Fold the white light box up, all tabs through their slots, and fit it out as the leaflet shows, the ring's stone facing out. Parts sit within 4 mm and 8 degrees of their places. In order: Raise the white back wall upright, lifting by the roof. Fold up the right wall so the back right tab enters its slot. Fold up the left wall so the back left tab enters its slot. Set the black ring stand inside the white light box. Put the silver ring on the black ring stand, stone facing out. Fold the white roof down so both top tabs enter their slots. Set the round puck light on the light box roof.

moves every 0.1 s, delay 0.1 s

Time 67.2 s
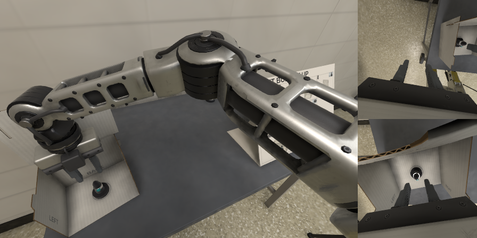C540 R443586299500600500583500556036e515517308 L399569265500600500595500530044e375532199 E483540

R539465505500505500500
R552479507499508500500
R561490509499509500500
R567496510500510499500e564489511
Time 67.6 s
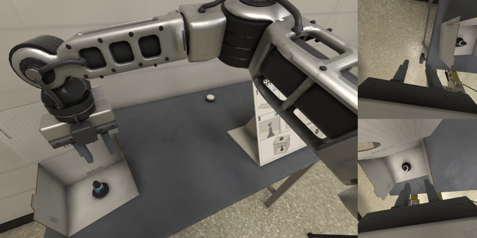C540 R461572302499600500587501549036e536509314 L399569265500600500595500530044e375532199 E483540

R569498510500510499500e566491505
R570499510499510499500e569496500
R570499510499511499500
R570499509499511499500
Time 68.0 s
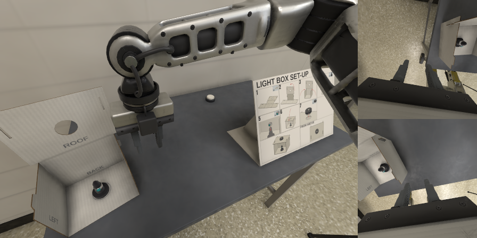C540 R491571307499600500594501535036e566506315 L399569265500600500595500530044e375532199 E483540

R570499509500510499500
R570499510500510499500e569511472
R569499510499511499500
R566499509499510499500
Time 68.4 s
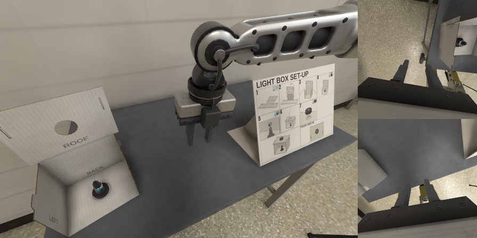C540 R520570311499600500598501520036e596512304 L399569265500600500595500530044e375532199 E483540

R561499508500509499500
R546500506500507499500
R530500504500504499500
R515500503
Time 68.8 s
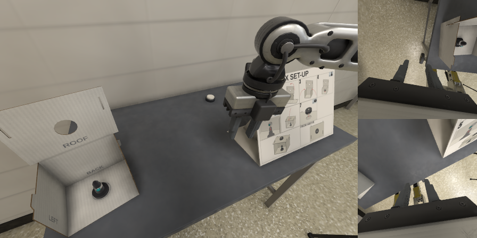C540 R543569314499600500600501509036e612520291 L399568265500600500595500530044e374532199 E483540

R505500502500501499500
hold
R500501500
hold
